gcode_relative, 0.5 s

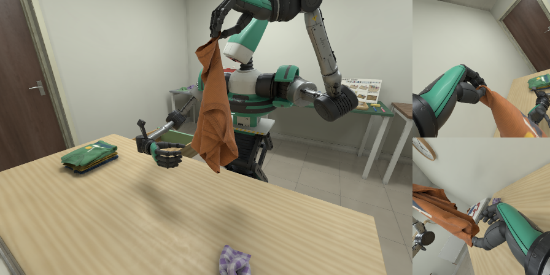R 541 -48 974, -44 89 8, 90 44 -2, 49, tips 15 15 124, 21 79 125, 4 79 126, -12 79 122, -28 81 110. L 527 96 1343, 34 -59 -73, -36 63 -68, 0, tips 16 -47 121, 22 -59 126, 4 -55 124, -12 -52 122, -28 -54 109. Base. Camera 1025 373 1286, -78 -49 -38, -53 85 -1

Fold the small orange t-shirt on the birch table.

T1 G91 G1 X-0.4 Y13.5 Z-19.0 A1.9 B0.2 C5.4 S45.9
T1 M100 (thumb) 0.1 0.7 0.0
T1 M100 (index) 0.0 -1.4 0.0
T1 M100 (middle) 0.0 -1.3 0.0
T2 G91 G1 X-3.0 Y0.2 Z6.7 A0.0 B0.0 C-3.4 S0.0
